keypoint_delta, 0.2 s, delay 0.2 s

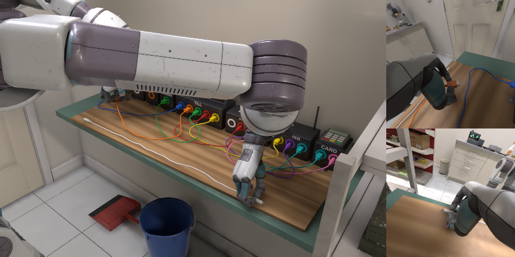R 178 719 793, 19 96 -21, -69 -2 -72, 0, tips 25 44 133, 27 69 135, 9 56 79. L -319 642 1308, -9 94 32, 97 1 25, 6, tips 25 -37 133, 27 -71 136, 9 -56 78. Base. Camera 730, 0 51 86, 100 0 0

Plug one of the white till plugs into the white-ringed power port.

R500501500503500502497500496t502511495i503489494m500500500 L525502523521500494532501510t502480490i505522485m500500500 B500500500
